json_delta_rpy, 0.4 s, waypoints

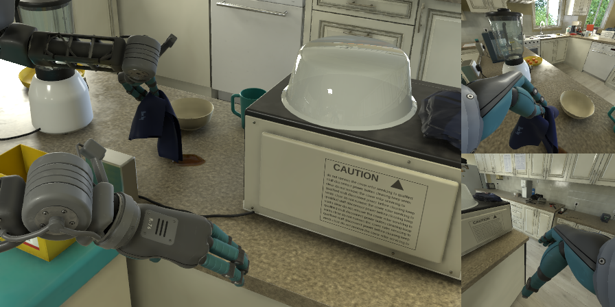R 559 -50 1181, -6 49 -87, 95 30 10, 96, tips 15 -12 123, 21 106 124, 4 106 125, -13 107 122. L 68 508 1091, 7 53 -84, 98 -20 -5, 0, tips 15 -38 125, 27 -48 125, 3 -49 126, -13 -47 121. Camera 903 -564 1699, -43 75 -50, 87 50 0

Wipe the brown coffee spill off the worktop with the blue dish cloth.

{"right": {"position": {"x": 0.1, "y": 0.0, "z": 0.1}}, "left": {"position": {"x": 9.3, "y": 4.4, "z": -82.9}, "rotation": {"roll": -4.7, "pitch": 3.0, "yaw": -0.9}, "thumb": {"thumb_x": 3.0, "thumb_y": -30.0, "thumb_z": -13.0}, "index": {"index_x": -8.0, "index_y": 15.0, "index_z": -7.0}, "middle": {"middle_x": 2.0, "middle_y": 10.0, "middle_z": -5.0}, "ring": {"ring_x": 0.2, "ring_y": 0.0, "ring_z": 0.6}}}
